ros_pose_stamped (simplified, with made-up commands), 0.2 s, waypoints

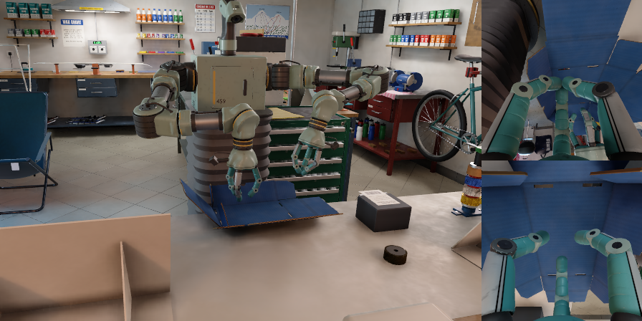R 471 -46 931, -1 0 -100, -88 48 0, 40, tips 0 -28 147, 24 14 146, -24 14 147. L 396 185 967, 8 -32 -95, 88 47 -8, 2, tips 0 9 145, 7 -4 145, -8 -4 144. Base. Camera 1543 -327 1393, -92 24 -30, 24 97 2
right_pose: {position: {x: 0.4712, y: -0.0463, z: 0.9307}, orientation: {x: 0.508, y: -0.861, z: -0.002, w: 0.002}}
right_gripper: {position: 0.0404}
right_thumb: {thumb_x: 0.0000, thumb_y: -0.0279, thumb_z: 0.1468}
right_index: {index_x: 0.0245, index_y: 0.0144, index_z: 0.1463}
right_middle: {middle_x: -0.0243, middle_y: 0.0143, middle_z: 0.1468}
left_pose: {position: {x: 0.3962, y: 0.1846, z: 0.9665}, orientation: {x: 0.500, y: 0.850, z: -0.117, w: 0.117}}
left_gripper: {position: 0.0017}
left_thumb: {thumb_x: 0.0000, thumb_y: 0.0094, thumb_z: 0.1453}
left_index: {index_x: 0.0073, index_y: -0.0042, index_z: 0.1446}
left_middle: {middle_x: -0.0076, middle_y: -0.0041, middle_z: 0.1444}
base: {forward: 0.0000, left: 0.0000, turn_left: 0.000}

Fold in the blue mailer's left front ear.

right_pose: {position: {x: 0.4705, y: -0.0459, z: 0.8698}, orientation: {x: 0.515, y: -0.857, z: 0.003, w: 0.001}}
right_thumb: {thumb_x: 0.0000, thumb_y: -0.0283, thumb_z: 0.1465}
right_index: {index_x: 0.0244, index_y: 0.0144, index_z: 0.1464}
right_middle: {middle_x: -0.0247, middle_y: 0.0147, middle_z: 0.1467}
left_pose: {position: {x: 0.3353, y: 0.2032, z: 0.9239}, orientation: {x: 0.453, y: 0.848, z: -0.179, w: 0.209}}
left_gripper: {position: 0.0000}
left_thumb: {thumb_x: 0.0000, thumb_y: 0.0039, thumb_z: 0.1424}
left_index: {index_x: 0.0009, index_y: -0.0008, index_z: 0.1407}
left_middle: {middle_x: -0.0012, middle_y: -0.0007, middle_z: 0.1406}
